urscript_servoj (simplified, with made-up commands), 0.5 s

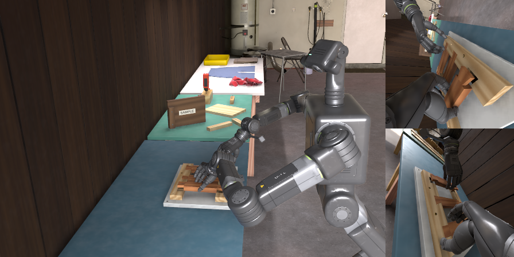R joints 9 79 -28 121 75 -27 -18, 399 -286 61, 26 6 -96, 64 73 22, 50, tips 14 15 124, 21 80 125, 4 80 125, -12 81 122, -28 83 110. L joints 61 19 -77 98 40 -49 -22, 491 -86 60, 58 -2 -81, 2 100 -1, 36, tips 15 -21 124, 21 -72 126, 4 -72 126, -13 -63 121, -28 -67 109. Torso joints 288. Base. Camera 275 1370 842, 15 -93 -34, -99 -15 -4
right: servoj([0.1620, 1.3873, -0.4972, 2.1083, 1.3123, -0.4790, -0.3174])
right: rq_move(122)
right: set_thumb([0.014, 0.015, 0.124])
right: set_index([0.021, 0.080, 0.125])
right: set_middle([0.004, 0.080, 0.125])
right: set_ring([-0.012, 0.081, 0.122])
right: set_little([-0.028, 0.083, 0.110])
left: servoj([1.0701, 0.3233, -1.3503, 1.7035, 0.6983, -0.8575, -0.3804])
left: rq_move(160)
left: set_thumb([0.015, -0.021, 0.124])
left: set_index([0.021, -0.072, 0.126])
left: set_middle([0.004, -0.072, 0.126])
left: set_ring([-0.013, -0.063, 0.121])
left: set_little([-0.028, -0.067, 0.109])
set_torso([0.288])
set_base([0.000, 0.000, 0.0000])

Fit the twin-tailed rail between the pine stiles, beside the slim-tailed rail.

right: servoj([0.1508, 1.3588, -0.5165, 2.0782, 1.3241, -0.4532, -0.3636])
right: rq_move(116)
right: set_thumb([0.016, 0.013, 0.125])
right: set_middle([0.004, 0.079, 0.125])
right: set_little([-0.028, 0.082, 0.110])
left: servoj([1.0796, 0.3153, -1.3525, 1.6726, 0.7564, -0.8555, -0.4014])
left: rq_move(200)
left: set_thumb([0.017, -0.047, 0.117])
left: set_index([0.020, -0.057, 0.122])
left: set_middle([0.004, -0.062, 0.123])
left: set_ring([-0.013, -0.062, 0.121])
set_torso([0.287])
